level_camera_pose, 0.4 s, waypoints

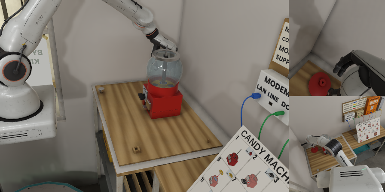R 127 544 1240, 0 100 -2, 96 1 29, 51, tips 21 31 177, 33 103 178, 9 103 178, -14 57 94, -30 55 85. Base. Camera 701, 3 51 86, 100 -5 0
R532636560500600498596501529051t500500500i500500500m500500500r500500500l500500500 B500500500

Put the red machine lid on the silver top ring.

R536652566504600501595496530048t500501500i500498500m500499500r499500500l500501499
